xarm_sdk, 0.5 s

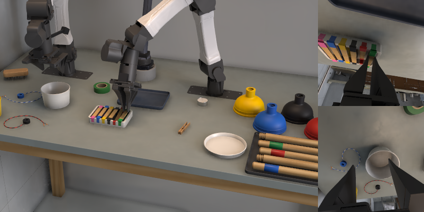R 267 -250 115, -5 -1 -100, 1 100 -1, 75. L 333 49 35, 50 1 -87, -3 100 -1, 11. Camera 1811 597 890, -85 -25 -47, -28 96 0
right.set_servo_cartesian([266.5, -249.6, 114.8, -179.4, -2.7, 179.4])
right.set_gripper_position(850)
left.set_servo_cartesian([332.9, 48.5, 34.6, -179.5, 29.9, -178.2])
left.set_gripper_position(125)

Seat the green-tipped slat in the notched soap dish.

right.set_servo_cartesian([266.5, -249.5, 114.8, -179.3, -2.8, 179.4])
left.set_servo_cartesian([333.6, 48.4, 31.6, -179.3, 30.0, -178.1])
left.set_gripper_position(295)
